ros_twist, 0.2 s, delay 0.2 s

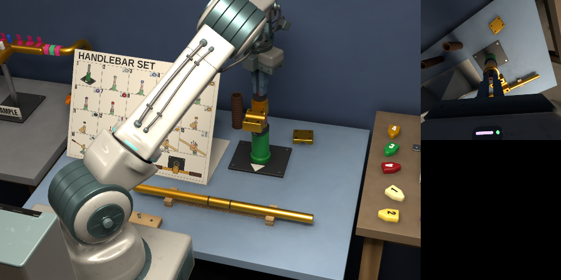R 653 -136 1010, 0 0 -100, -41 -91 0, 8. Base. Camera -552 -460 1860, 73 28 -63, 31 -95 -6

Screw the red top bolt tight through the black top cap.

twist: {linear: {x: 0.000, y: 0.000, z: 0.000}, angular: {x: 0.02, y: -0.02, z: -2.22}}
gripper: {position: 0.000}
cmd_vel: {linear: {x: 0.000, y: 0.000}, angular: {z: 0.00}}
